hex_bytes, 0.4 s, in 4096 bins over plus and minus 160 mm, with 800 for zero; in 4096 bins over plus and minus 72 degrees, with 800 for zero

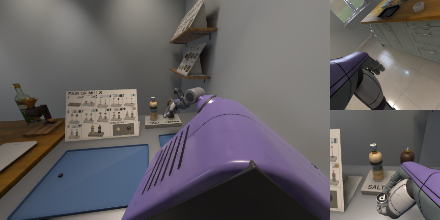R 6 303 626, -61 79 0, 1 1 100, 10, tips 15 30 124, 16 65 125, 6 45 63, -11 43 56. L -376 218 -499, 0 100 0, 96 0 -29, 96, tips 15 12 123, 21 -106 124, 4 -106 125, -13 -107 122. Base. Head -73 24. Camera 1354, 0 40 92, 100 0 0

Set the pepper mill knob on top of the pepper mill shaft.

7BEC1859971880292FFFF800800800800800800800800800800800800800800800800800800000800800800800800800800800800800800800800800800800800
